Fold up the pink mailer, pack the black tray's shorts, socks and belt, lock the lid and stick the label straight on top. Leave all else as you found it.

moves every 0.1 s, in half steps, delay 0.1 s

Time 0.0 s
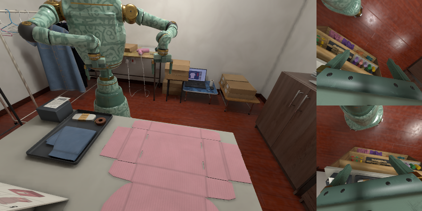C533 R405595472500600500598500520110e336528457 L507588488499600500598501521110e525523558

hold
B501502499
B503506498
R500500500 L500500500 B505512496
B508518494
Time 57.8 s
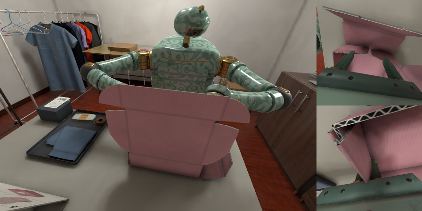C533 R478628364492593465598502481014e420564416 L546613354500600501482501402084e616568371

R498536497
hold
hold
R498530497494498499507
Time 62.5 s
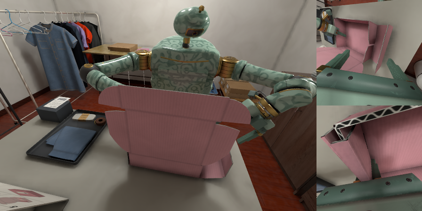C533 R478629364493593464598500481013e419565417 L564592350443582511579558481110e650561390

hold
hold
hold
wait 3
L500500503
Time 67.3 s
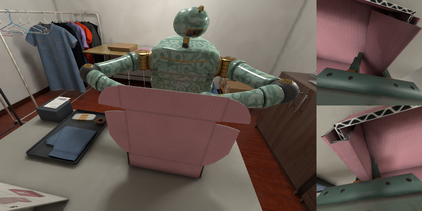C533 R478629363493593464598500481013e419565417 L541625351493594466598501482040e617559371

L520510497
L513518498502500499497
L509522498
L508524497502500499492
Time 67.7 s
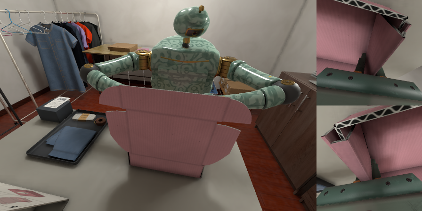C533 R478629363494593464598500482013e419565417 L544627351493592462598501482021e619560372

L508522497
L505524496
L505526496
L505530496498502501495
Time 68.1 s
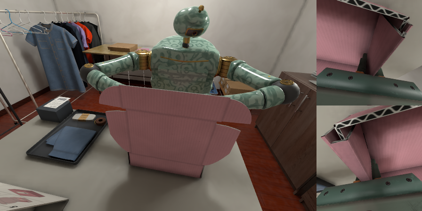C533 R478629364493593464598500481013e419565417 L545627351494593463599499483015e619560372

L505530496
L503530498
hold
hold
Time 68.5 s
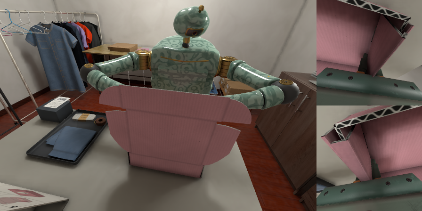C533 R478629364493593464598500481013e419565416 L545628351496593463599498483012e618560372

hold
L500516497498502504508
L500504497
L500510497
L500520497496502505494
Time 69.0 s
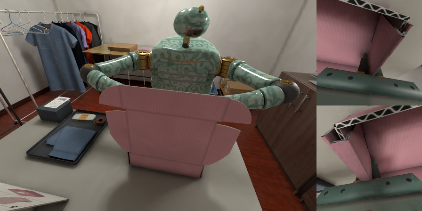C533 R478629364493593464598500481013e419565417 L545627351496593464599498483012e618560372

L500526497
L500530497
L500532497
L500536497
hold
L500538497
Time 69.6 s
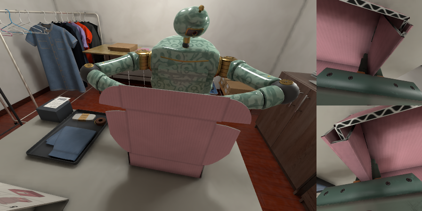C533 R478629364493593464598500481013e419565417 L545627351496593464599498483011e618560372

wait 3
L502526496498502504510
L503516498498502504508
L503520498
L503522498
L502518496
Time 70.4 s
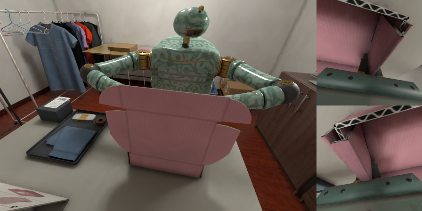C533 R478629364493593464598500481013e419565417 L545627351496593464599498483011e618560372

L502512496498502504491
L502510496
L502508496
hold
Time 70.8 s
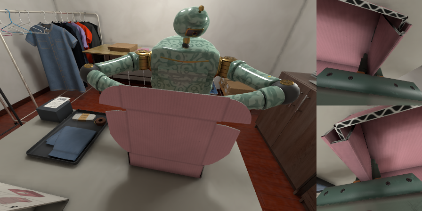C533 R478629364493593464598500481013e419565417 L545627351495593464599499483012e619560372

hold
L502516496
L502524496
L502530496
L504534495
L505536496
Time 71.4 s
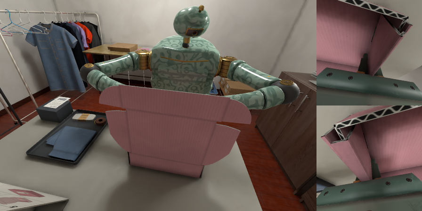C533 R478629364493593464598500481013e419565417 L545628351495593464599499483012e619560372

hold
hold
hold
hold
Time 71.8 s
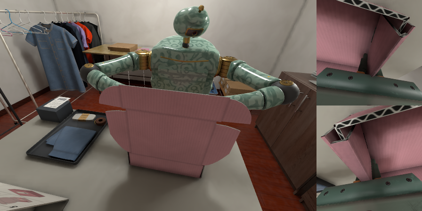C533 R478629364493593464598500481013e419565416 L545628351495593464599499483012e619561372

L502516496497502502508
L502504496
L502510496
L502520496495502504492
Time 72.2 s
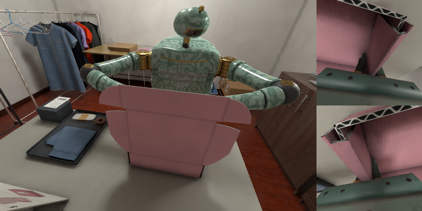C533 R478629364493593464598500481013e419565417 L545628351494593464598499483020e619560372

L502526496
L505528496497500500500
L503532498
L503532498
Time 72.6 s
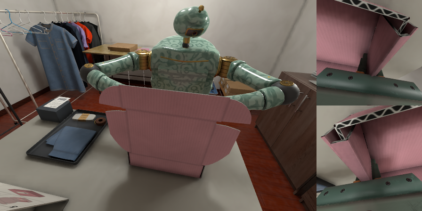C533 R478629364493593464598500481013e419565417 L545628351494593464599499483014e619561372

L503532498497502502497
hold
hold
L502526496
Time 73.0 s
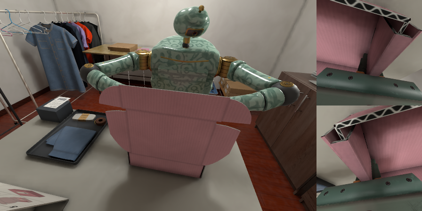C533 R478629364493593464598500481013e419565417 L545629351493593464598501483013e620562372

hold
hold
R498498497498500501521 L502518496496502498521
R498484497 L502508496
R498448497 L502482496
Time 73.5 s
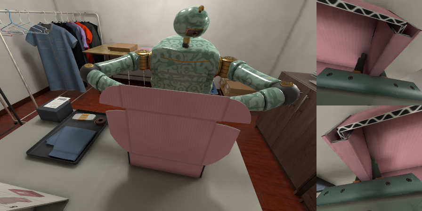C533 R478629364493593464598500481030e419565417 L545629351494593465598500482035e620562372

R500416500500500500500 L500454497494500502500
R502408509510500497500 L499434498
R501416519522500496500 L500430503500500500500
R504424522528498494500 L502428509512500499500
